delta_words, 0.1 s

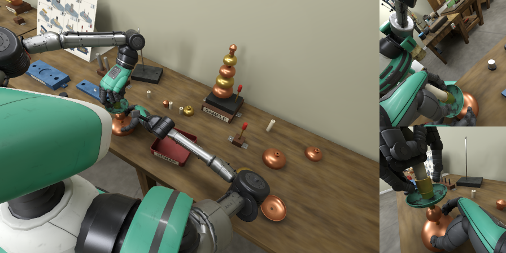R -215 683 549, -75 66 2, -7 -12 99, 58, tips 19 9 124, 24 82 125, 9 84 125, -10 41 62, -21 40 56. L -229 561 549, -1 100 0, 66 1 75, 35, tips 15 -22 124, 23 -72 126, 6 -72 126, -10 -40 66, -22 -39 59. Base. Camera 717, 5 79 62, 100 -6 0

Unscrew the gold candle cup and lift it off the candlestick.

R left 1 down 8 tipnear 1 tipright 1 close 15t497503500i500500500m498498501r500500500l500500500 L down 1 away 3 tipaway 0 close 10t500495500i500506500m500506500r500500500l500500500 B500500500
